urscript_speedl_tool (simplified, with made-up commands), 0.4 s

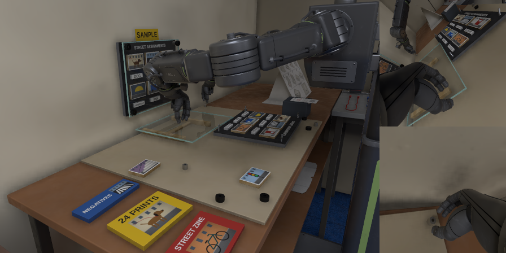R 79 344 1446, 0 100 0, -21 0 98, 26, tips 13 20 104, 20 58 105, 6 59 106, -8 34 55, -18 33 50. L -33 272 878, 0 100 0, -47 0 -88, 23, tips 13 -21 104, 20 -57 105, 5 -57 105, -9 -34 56, -18 -33 50. Base. Camera 394, -1 32 95, 100 2 0

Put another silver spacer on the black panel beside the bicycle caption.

right: speedl(in_tool([0.003, 0.002, 0.045, 0.00, 0.00, 0.00]), a=5)
right: rq_move(186)
right: set_thumb([-0.001, 0.006, 0.000])
right: set_index([0.000, -0.008, 0.000])
right: set_middle([0.000, -0.008, 0.000])
right: set_ring([0.000, 0.000, 0.000])
right: set_little([0.000, 0.000, 0.000])
left: speedl(in_tool([0.000, 0.000, 0.000, 0.00, 0.00, 0.00]), a=5)
left: rq_move(184)
left: set_thumb([0.000, 0.000, 0.000])
left: set_index([0.000, 0.000, 0.000])
left: set_middle([0.000, 0.000, 0.000])
left: set_ring([0.000, 0.000, 0.000])
left: set_little([0.000, 0.000, 0.000])
set_base([0.000, 0.000, 0.000])
